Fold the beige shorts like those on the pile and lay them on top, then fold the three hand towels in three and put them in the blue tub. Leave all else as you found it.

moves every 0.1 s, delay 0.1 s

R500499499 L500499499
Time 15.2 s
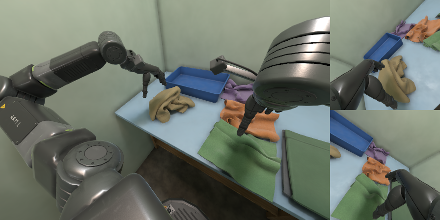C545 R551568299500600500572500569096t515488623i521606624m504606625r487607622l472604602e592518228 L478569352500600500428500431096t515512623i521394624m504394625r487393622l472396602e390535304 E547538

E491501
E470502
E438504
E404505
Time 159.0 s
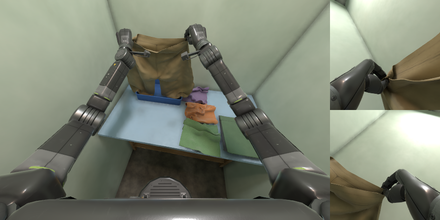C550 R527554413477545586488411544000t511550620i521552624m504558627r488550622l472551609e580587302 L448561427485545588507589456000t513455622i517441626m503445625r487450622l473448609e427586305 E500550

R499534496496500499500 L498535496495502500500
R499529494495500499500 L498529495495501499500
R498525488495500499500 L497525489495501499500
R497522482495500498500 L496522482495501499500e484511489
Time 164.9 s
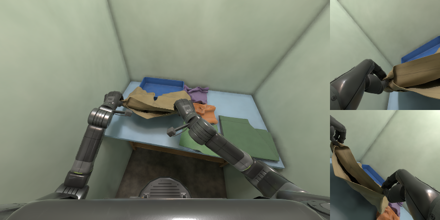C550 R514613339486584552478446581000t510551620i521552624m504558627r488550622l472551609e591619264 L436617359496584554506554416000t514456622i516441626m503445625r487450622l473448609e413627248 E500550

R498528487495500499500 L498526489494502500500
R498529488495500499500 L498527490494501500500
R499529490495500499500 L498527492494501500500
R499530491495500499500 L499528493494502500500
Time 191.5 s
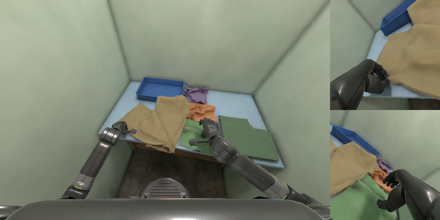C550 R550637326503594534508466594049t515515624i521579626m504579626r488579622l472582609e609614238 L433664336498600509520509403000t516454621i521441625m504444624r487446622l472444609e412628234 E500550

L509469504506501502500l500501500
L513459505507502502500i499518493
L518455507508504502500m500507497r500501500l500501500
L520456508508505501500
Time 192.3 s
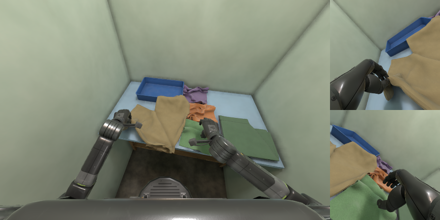C550 R550637325503594534508466594049t515515624i521579626m504579626r488579622l472582609e609614238 L446635341496596528510529405000t516454621i521441626m504445624r487447622l472445609e415629240 E500550

L534466514507512499500i499519492
L537468515507514499500e505495530
L538473516506514499500m501507497r500501500e505495529
L538478517506515499500
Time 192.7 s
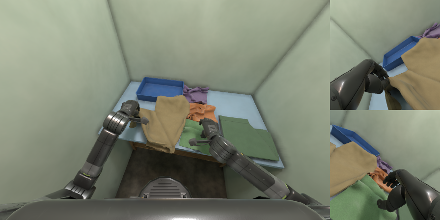C550 R550637325503594534508466594049t515515624i521579626m504579626r488579622l472582609e609614238 L460622347502593538494538408000t516454621i520441626m504445624r487448622l472446609e418628251 E500550

L540483518505515499500
L541487518505516499500
L542489519504516498500
L542491521504516498500
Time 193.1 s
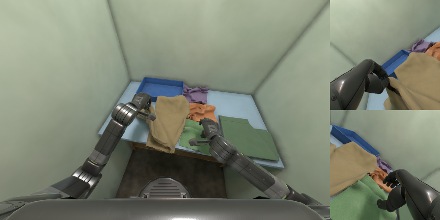C550 R550637325503594534508466594049t515515624i521579626m504579626r488579622l472582609e609614238 L477616354511590542475544414000t516454621i520441626m504445624r487448622l472446609e421626262 E500550

L543492522504516497500
L542495521504516498500
L541500519503516498500
L541505518503515498500
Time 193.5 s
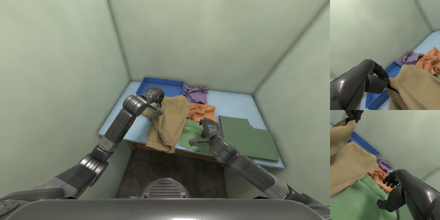C550 R550637325503594534508466594049t515515624i521579626m504579626r488579622l472582609e609614238 L494614362523587543458549423000t516454621i520441626m504445624r487448622l472446609e425622272 E500550

L541513518503514497500e508487521
L541520518503513497500e504484523
L538526517502512498500
L536530515501512498500
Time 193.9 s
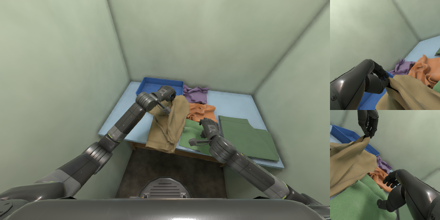C550 R550637325503594534509466594049t515515624i521579626m504579626r488579622l472582609e609614238 L511619370533585541446552434000t516454621i520441626m504445624r487448622l472446609e429617281 E500550

L534532513501511498500
L532532512501510498500
L529535510500510499500
L526537509500509499500
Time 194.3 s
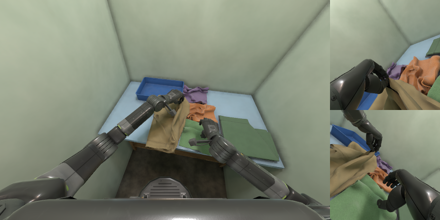C550 R550637325503594534509466594049t515515624i521579626m504579626r488579622l472582609e609614238 L525632375540584536437554444000t516454621i520441626m504445624r487448622l472446609e434611289 E500550

L521537508500507500500
L516534507500505500500e526489510
L511527505500504500500e528499501
L508521502500503499500e526504496
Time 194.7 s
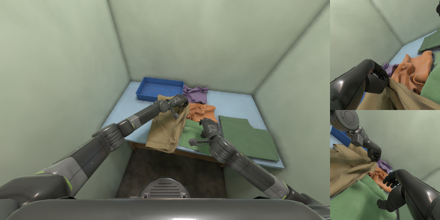C550 R550637325503594534509466594049t515515624i521579626m504579626r488579622l472582609e609614237 L534646378543585532432553449000t516454621i520441626m504445624r487448622l472446609e442604296 E500550

L505511500
L501504499501501500500
hold
hold
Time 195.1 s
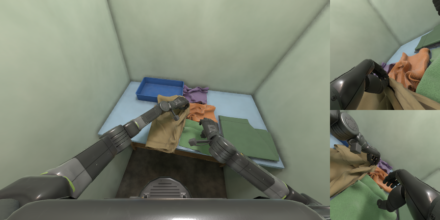C550 R550637325503594534508466594049t515515624i521579626m504579626r488579622l472582609e608614238 L535651378544584531431554451000t516454621i520441626m504445624r487448622l472446609e449605295 E500550

hold
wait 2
L500498499
hold
hold
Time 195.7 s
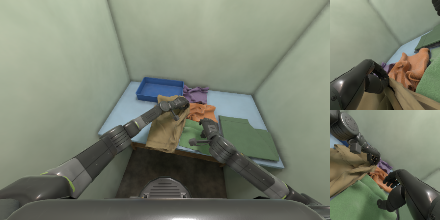C550 R550637325503594534509466594049t515515624i521579626m504579626r488579622l472582609e609614238 L536651378544584531431554451000t516454621i520441626m504445624r487448622l472446609e449605295 E500550

L499498499
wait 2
L499499499
Lt502481491i500516494m500506498
Lt501487495i500513496m500504499
Lt501489496i500512496m500503499
Lt500496498i499508497m500501499r500497500l500497500
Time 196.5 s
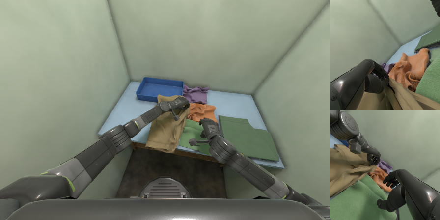C550 R550637325503594534508466594049t515515624i521579626m504579626r488579622l472582609e609614238 L536650378544584531431554451000t517454622i521441626m504445625r487448622l472446609e449605295 E500550

Lt499507501i499502499m500497500r500493500l500494500
Lt498513502i500498499m500494500r500490500l500491500
L499498499t498513503i500498500r500493500
Lt499512501i500494500m500493500r500493500l500493500
L498497499t500506500i500496500m500497500r500496500
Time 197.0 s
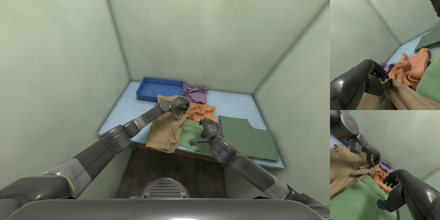C550 R550637325503594534508466594049t515515624i521579626m504579626r488579622l472582609e609614238 L536650378544584531431554451009t515465624i521440625m504440625r487440622l472438609e448605295 E500550

L497495498500500499500t500506500i500494500m500495500r500494500l500494500
L494490497501500499500t500503500i500497500m500497500r500497500l500497500
L491482494501499499500t500505500i500494500m500494500r500494500l500494500
L488476491501498498500t500503500i500497500m500497500r500497500l500497500e466493505
